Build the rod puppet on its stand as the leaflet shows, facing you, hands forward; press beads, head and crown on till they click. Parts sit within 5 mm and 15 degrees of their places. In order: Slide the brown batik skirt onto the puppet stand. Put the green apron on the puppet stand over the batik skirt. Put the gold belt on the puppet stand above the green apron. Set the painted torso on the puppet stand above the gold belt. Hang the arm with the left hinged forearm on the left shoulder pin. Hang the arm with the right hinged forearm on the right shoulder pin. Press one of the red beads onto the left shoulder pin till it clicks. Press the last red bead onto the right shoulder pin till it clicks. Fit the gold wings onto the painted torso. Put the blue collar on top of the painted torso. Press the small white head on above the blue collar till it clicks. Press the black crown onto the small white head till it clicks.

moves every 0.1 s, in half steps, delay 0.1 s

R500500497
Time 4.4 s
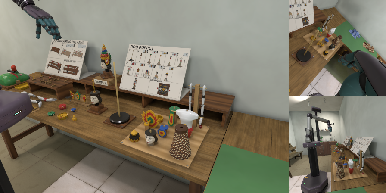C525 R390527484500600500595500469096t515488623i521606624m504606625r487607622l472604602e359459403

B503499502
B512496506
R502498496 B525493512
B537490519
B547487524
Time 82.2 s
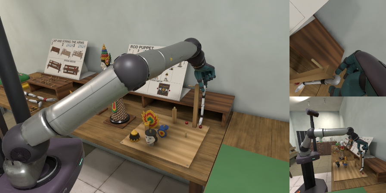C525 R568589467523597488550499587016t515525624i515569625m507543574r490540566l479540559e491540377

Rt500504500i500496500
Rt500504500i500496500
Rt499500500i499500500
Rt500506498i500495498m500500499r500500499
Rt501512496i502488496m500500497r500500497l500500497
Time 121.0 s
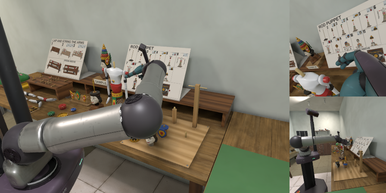C525 R484576482422545544550501587070t515506624i523592625m506590625r490540566l479539560e499555346

R535540479477500461500t500512500i500488500m500488500
R533546480476500460500t500509500i500488500m500488500
R532550478477500458500t500509500i500488500m500488500
R529554478477498458500t500508500i500488500m500495500
R529558478476500460500t500503500i500495500m500495500
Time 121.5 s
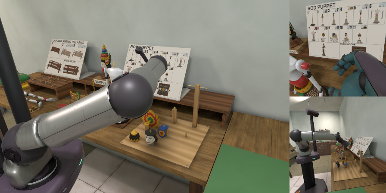C525 R493586477440572534550500587033t515524624i524573625m506570625r490540566l479539560e493542348

R526560478476500460500t500503500i500495500
R525560482477500458500t501504499i500498499m500496499l500500499
R522560485477500458500t500500499i500499500m500499500l500501500
R522558488477500461500t501507498i500497499m500496499r500500499l500500499e466450548
R516554491479500462500t500498500i500501500m500501500r500500501l500500501e463452554
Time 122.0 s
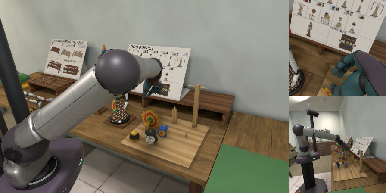C525 R500601473466592519549500587019t515530624i524565625m506564625r490540566l479539559e487531354

R510548493481500465500t500504499i500498499m500498499r500500499l500500499e463456557
R504534496484500471500t501510497i499496499m500496498r500500497l500500497
R501522499489500480500t501515496i499493499m500493498l501500497
R499510499495500489500t501511497i499495499r500500497l501501497
Rt499488503i501504501m500505502r500500502l500500502
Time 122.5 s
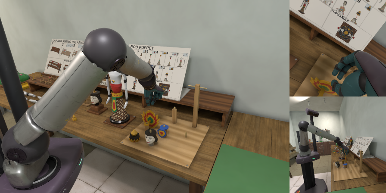C525 R504611471489599506549500587004t516541621i523560624m506559623r490540563l479539557e479521365

Ri501506502l500500502
Rt499487504m500506502r499500503l500499502
Rl500500502
R499502499r500500501
R499514499
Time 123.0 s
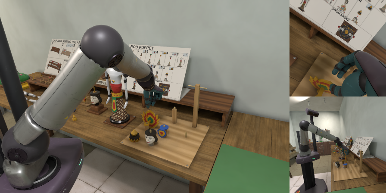C525 R504612471491599506549500587020t515529625i524564626m506564625r490540565l479539559e478520366

R499528499500498500500
R496540498
R496544498
R496540498
R499530499
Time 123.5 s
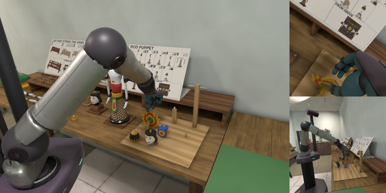C525 R504619471491599505548500588021t515529625i524564626m506564625r490540566l479539560e479522370

R499516499
hold
hold
Rt500507500i500494500m500495500
hold
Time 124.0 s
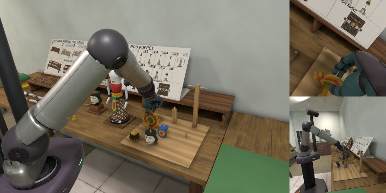C525 R504622471491599505548500588021t515529625i524564626m506564625r490540566l479539560e480523371

Rt500506500i500494500m500495500
Rt500506500i500494500m500495500
Rt500506500i500494500m500495500
Rt500506500i500493500m500495500
Rt500502499i500498499m500495500
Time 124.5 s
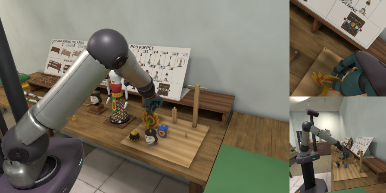C525 R504622471491599505548500588003t515538625i524555626m506556625r490540566l479539560e480523371

Rt500508498i499496498m500498499
Rt501516494i498492496m499495496r500501498l500500498
Rt502524491i497489496m499492495r500500497l501500497
Rt503524490i497488496m499490495r500500497
Rt503523490i497488495r500500497l501501497
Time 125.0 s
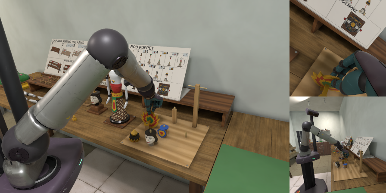C525 R504622471491599505548500588000t515541625i524554626m506555625r490540564l479539558e480523371

R499494499m499490495r500500497
R499478499r500500497l500500498
R499454499i496488495r500500497l500500498
R500426503499498499500
R503404509r500501497l500501498
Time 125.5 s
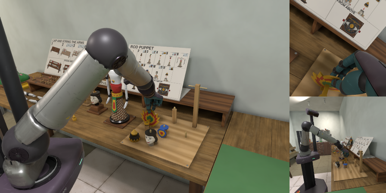C525 R504618471491599505548500588000t515541625i524554626m505555625r490540559l479540554e479521368

R506384519497496500500e495494480
R506374530e495496491
R502370537t503522491r499501499l500501499e491492505
R492368541499498499500e484486518
R477368540e478482523
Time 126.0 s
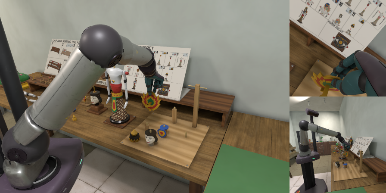C525 R505595476491599504547501588000t515541625i524554626m505555625r490541557l478541552e477520366

R468370539r500502499l500500499e475480526
R459374538e471478530
R452376537e468478533
R442380538e465480536
R435382539501502499500e465482538
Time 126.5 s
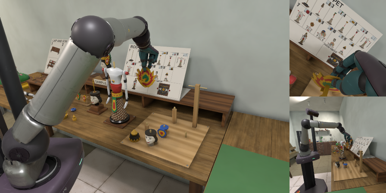C525 R499567485491600503546501589000t515541625i524554626m505555625r490543556l478542551e471515371

R427390539503502500500
R418400541503504500500
R406420546503502500500
R398442549503502500500
R401474546504502499500
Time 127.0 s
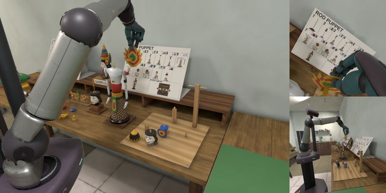C525 R480542496492600505548499588000t515541625i524554626m505555625r490543556l478542551e460510382

R414502540
R438524528503502500500
R463532516503502500500
R483524505
hold
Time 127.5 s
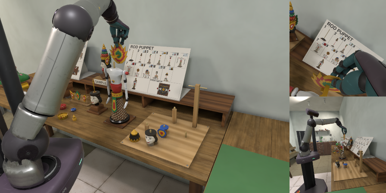C525 R466544503492599507549498587000t515541625i524554626m505555625r490543556l478542551e456509386

R497502497
hold
hold
R497500497501502499500t504522491i497487495m500489494
R497500497503504500500e503502497
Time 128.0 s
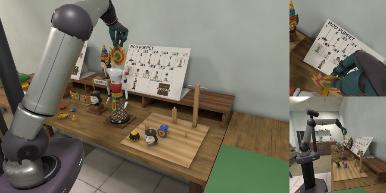C525 R465545503492599508550497587000t515541625i524554626m505555625r490543556l478542551e456509386

R497502497504506499500
R497502497506506500500
R497500497506504497500
R499502496504504499500
R497502497504504499500
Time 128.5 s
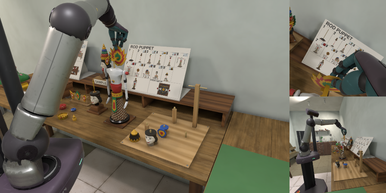C525 R465546503493599512553494585000t515541625i525553626m506555625r490543556l478542551e455508384

R497506497
R497510497
R500514497
R500518497
R499522499
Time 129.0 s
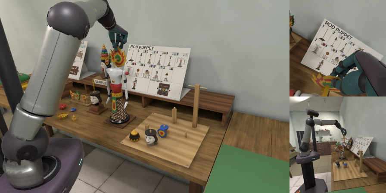C525 R465548503493599513554493584000t515541625i525553626m506555625r490543556l478542551e455507383

R497526497
R497528497
R499530496
R499526499
hold
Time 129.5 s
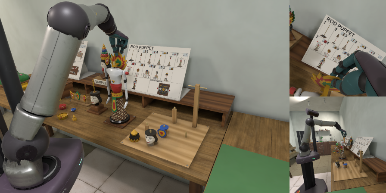C525 R465555503493599513554493584000t515541625i525553626m506555625r490543556l478542551e455507383

R499506499i495487494
R497500497
hold
hold
hold
